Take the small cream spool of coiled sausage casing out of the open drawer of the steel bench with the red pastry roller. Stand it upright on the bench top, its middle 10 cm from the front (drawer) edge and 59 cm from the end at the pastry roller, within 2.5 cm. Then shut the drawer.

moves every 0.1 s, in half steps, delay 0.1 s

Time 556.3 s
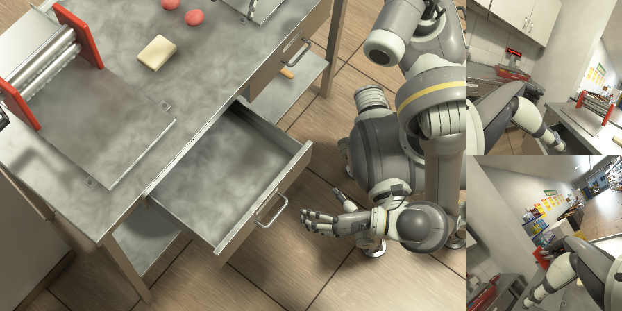C566 R490805481443521420418488556080t513490603i518589604m503590605r489590602l476588586e531853560 L536840374433534567575528561080t513510603i518411604m503411605r489410602l476412586e617899383

hold
L494498508498500496500t500497501i500503501m500504500r500504500l500503501
L484496521497502490500t500493501i500507501m500507500r500507500l500505503
L472496534492508484500t500490501i500510501m500510500r500510500l500507504
L463498542485514481500t500494501i500503500m500501500
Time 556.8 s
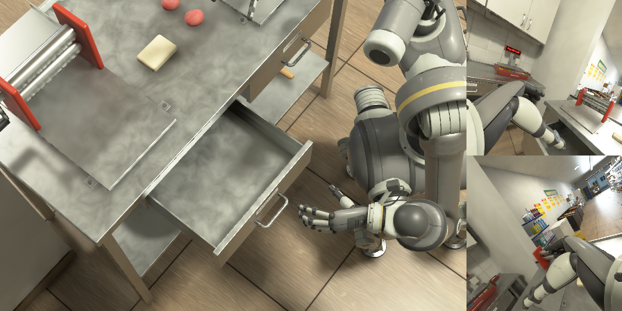C566 R490805481443521420418488556080t513490603i518589604m503590605r489590602l476588586e531853560 L533839378438540567578524558073t513504605i518418606m503417605r489417602l476416588e616896378

L462500547479518481500t500487501i500506501m500504500r500506500l500505502
L462506549475518483500t500499500i500501500m500502500r500501500l500499500
L464512548472520487500t500499499i500504500m500505500r500502500l500501500
L465516546472522487500t500502499m500504500l500501501
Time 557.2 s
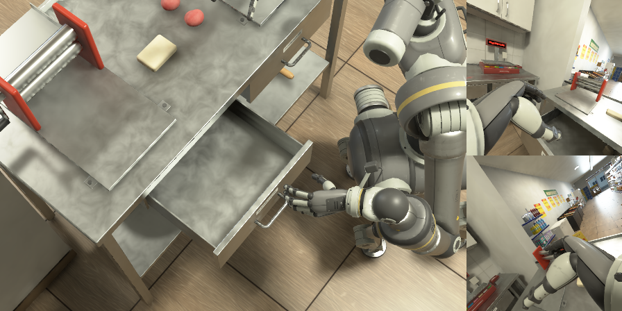C566 R490805481443521420418488556080t513490603i518589604m503590605r489590602l476588586e531853560 L526841388453559566588523542064t513498605i518422606m503421605r490421602l477420590e611887365

L468520546471522488500t500484500i500507501m500505500
L469524547472522491500t500499500i500499500m500501500e468464466
L474528548471524495500t500502500i500499500e471472475
L478534546471524498500i500497499e476476479
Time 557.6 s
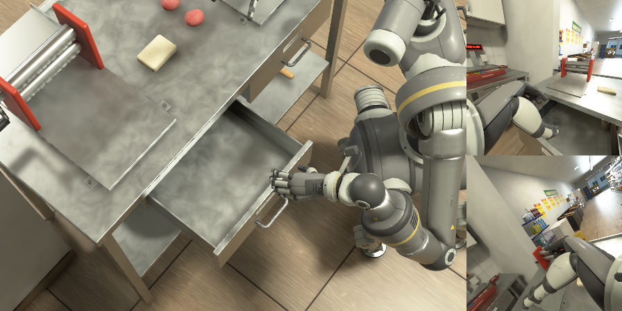C566 R490805481443521420418488556080t513490603i518589604m503590605r489590602l476588586e532853560 L520847398468575558595523522057t513494605i518424606m503424605r490422602l477422590e604879357

L480538543473524499500
L483542542473526502500
L490544543474526505500
L494548541476526509500
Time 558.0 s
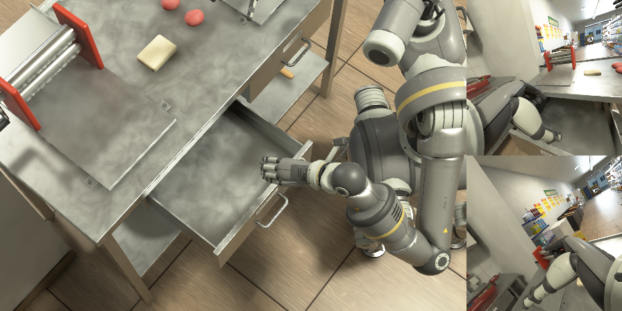C566 R490805481443521420418488556080t513490603i518589604m503590605r489590602l476588586e531853560 L516856407477585547596527499061t513497605i518423605m503423605r490423602l477422590e601876354

L498550539476526512500
L502554537478526513500
L507554533479526514500
L510556530481526518500
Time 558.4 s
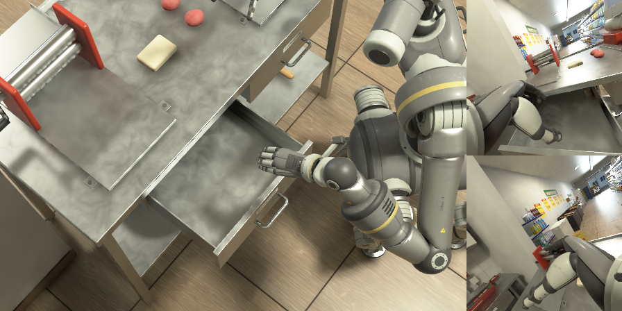C566 R490805481443521420418488556080t513490603i518589604m503590605r489590602l476588586e531853560 L517867414477590536591533475061t513497605i518423605m503423605r490423602l477422590e603878355

L511558526483526519500
L515560524484526521500
L515564519487526523500
L516568515489526524500e554504511
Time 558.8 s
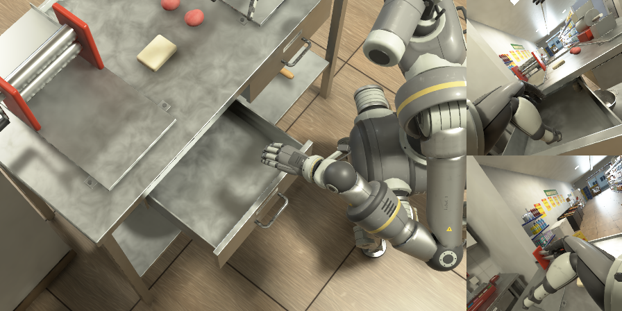C566 R490805481443521420418488556080t513490603i518589604m503590605r489590602l476588586e531853560 L519880419469590531578542454061t513497605i518423605m503423605r490423602l477422590e613881358

L511576508491520521500
L506590505498514516500
L504588501500506510500
L504576498
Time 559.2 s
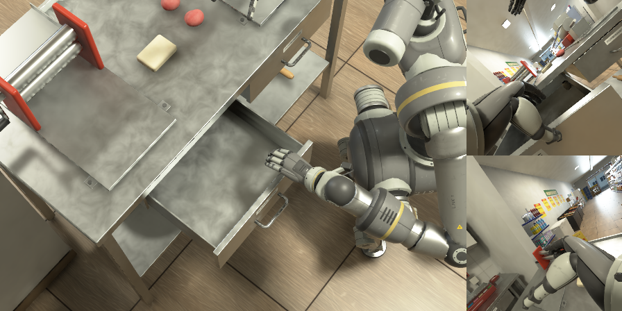C566 R490805481443521420418488556080t513490603i518589604m503590605r489590602l476588586e531853560 L521896420462587532567549445061t513497605i518423605m503423605r490423602l477422590e620881359

L503558500
L502544497
L502528497
L501512498
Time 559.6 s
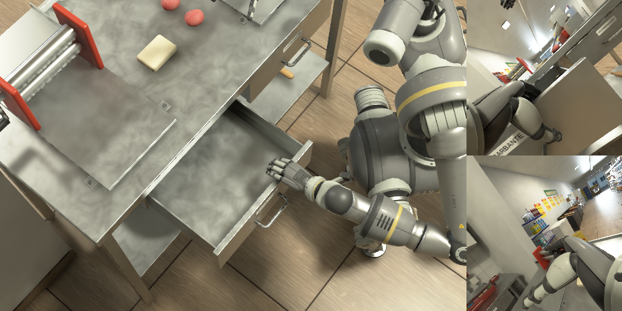C566 R490805481443521420418488556080t513490603i518589604m503590605r489590602l476588586e531853560 L521908420461587532567550445061t513497605i518423605m503423605r490423602l477422590e624881361

hold
hold
L508500493
L518500486e517480488
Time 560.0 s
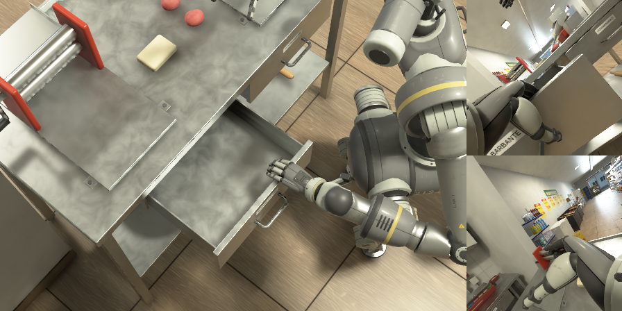C566 R490805481443521420418488556080t513490603i518589604m503590605r489590602l476588586e531853560 L522908419462587532567550445061t513497605i518423605m503423605r490423602l477422590e624881360

L525500481e523472483
L528502476e525462477
L537502468e533448470
L546502460l501503501e537434468
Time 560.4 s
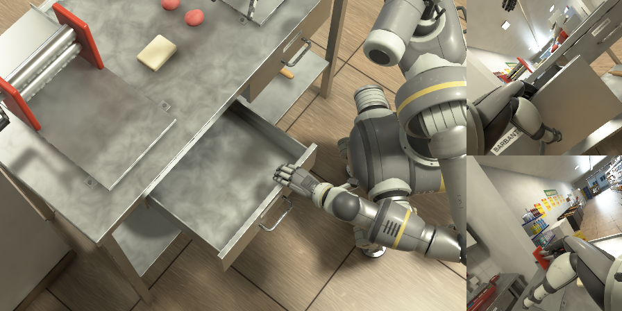C566 R490805481443521420418488556080t513490603i518589604m503590605r489590602l476588586e531853560 L528908414461587531567550444061t513497605i518423605m503423605r490423602l477419590e630872355

L550502458e542434474
L549502459e550454493
L541502466l500504502e553480513
L531502473e544496521
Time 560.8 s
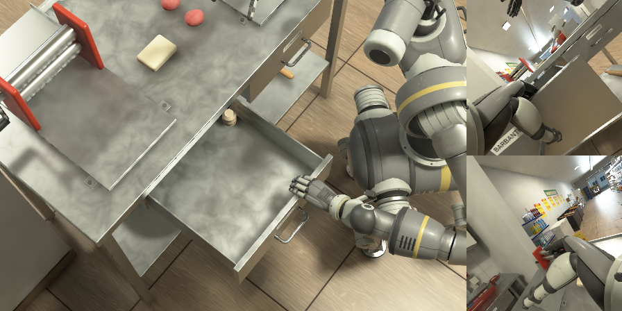C566 R490805481443521420418488556080t513490603i518589604m503590605r489590602l476588586e531853560 L537908406461587531567550444062t513498605i518423605m503423605r490423602l477420590e639863353

L525502481e534502521
L519504485e525502517
L510504490e517502511
Le506502505
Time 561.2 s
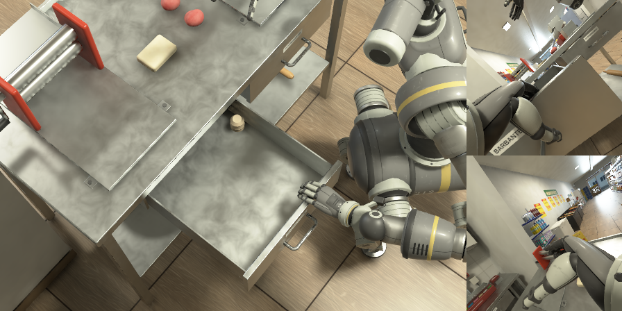C566 R490805481443521420418488556080t513490603i518589604m503590605r489590602l476588586e531853560 L541907403461587531566550444062t513498605i518423605m503423605r490423602l477422591e645863356

Ll499502501
hold
L500502500
L495486504
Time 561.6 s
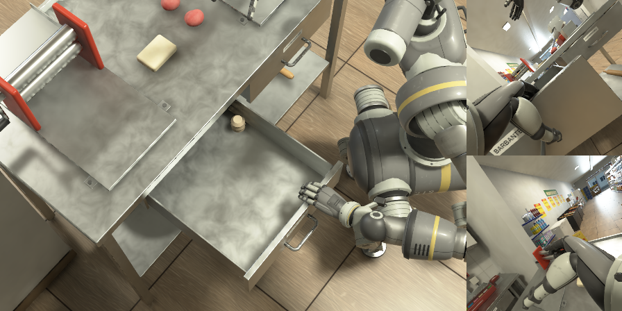C566 R490805481443521420418488556080t513490603i518589604m503590605r489590602l476588586e532853560 L541907403461587531566550444062t513498605i518423605m503423605r490423602l477422591e645862356

L490466507
L488436509l500499500
L488416509502500501500l500498499e480450467
L484422511503500502500e481460473
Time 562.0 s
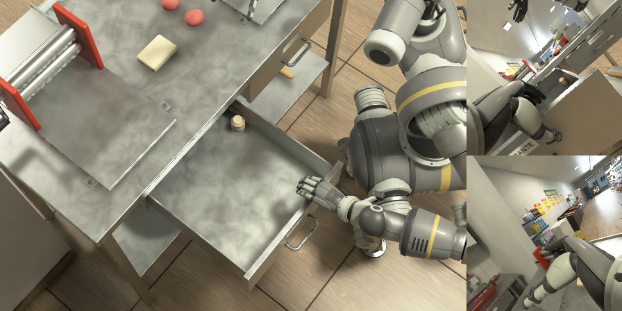C566 R490805481443521420418488556080t513490603i518589604m503590605r489590602l476588586e531853560 L539895405461587532567550445062t513498605i518423605m503423605r490423602l477424591e642854350

L473440512508498506500e478486483
L455458516516496509500e461504483
L439476521524494511500e442520484
L425484526531492506500e421520482
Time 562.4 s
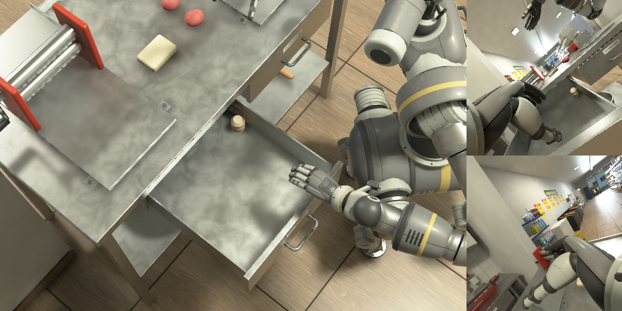C566 R490805481443521420418488556080t513490603i518589604m503590605r489590602l476588586e532853560 L530886408456580540565559452062t513498605i518423605m503423605r490423602l477425592e633854346

L424490530532492497500e413520482
L427496533530494490500e410518487
L432504534528496486500e422538503
L435512536526498482500e437572527
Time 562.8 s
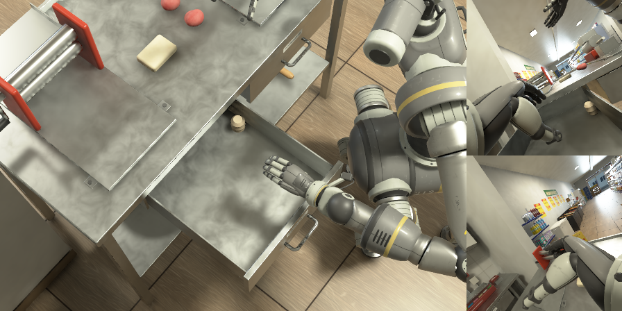C566 R490805481443521420418488556080t513490603i518589604m503590605r489590602l476588586e531853560 L516884415457573553569565468062t513498605i518423605m503423605r490423602l477425592e619857343

L437518543523502477500e436588544
L438526546519504472500
L442530544517506468500
L450532542513508467500
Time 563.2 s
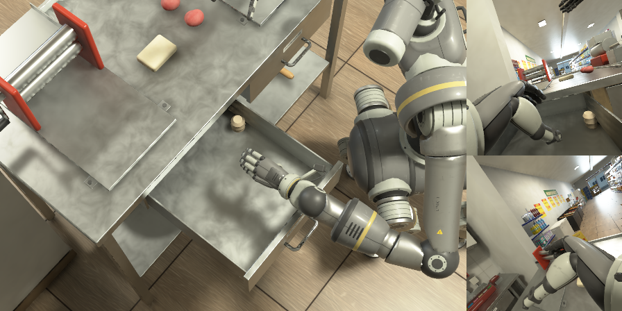C566 R490805481443521421418488556080t513490603i518589604m503590605r489590602l476588586e531853560 L502889425474570567581553476062t513498605i518423605m503423605r490423602l477425592e600875353

L457532540508510466500
L460536540504510465500
L461540541501512466500
L466542545496514469500
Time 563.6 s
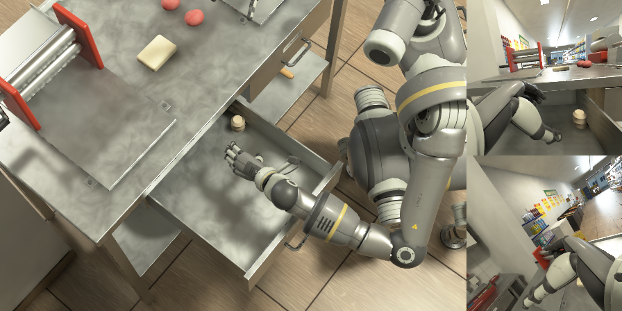C566 R490805481443521421418488556080t513490603i518589604m503590605r489590602l476588586e531853560 L494897434497571571590532471062t513498605i518423605m503423605r490423602l477425592e585881361

L469544547492516474500
L479540541490514480500
L487528530491510486500
L495516516494506491500
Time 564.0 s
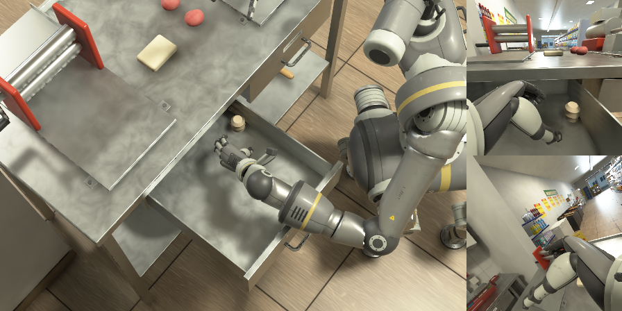C566 R490805481443521420418488556080t513490603i518589604m503590605r489590602l476588586e531853560 L489905442516574566591515461062t513498605i518423605m503423605r490423602l477425592e573882369

hold
L499502502
hold
L500500500
Le497488488
